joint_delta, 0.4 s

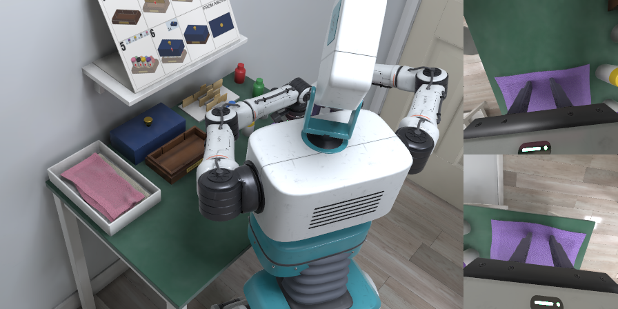R joints 89 50 -106 84 -89 74 -81, 513 -319 20, 0 0 -100, -90 -43 0, 46. L joints 75 -17 -87 57 74 -88 9, 431 -150 22, -1 0 -100, 90 43 0, 47. Torso joints 327. Base. Camera -600 527 1194, 65 -30 -70, -35 -93 8

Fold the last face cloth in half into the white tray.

R491495499490499493496500 L492499496494495508496500
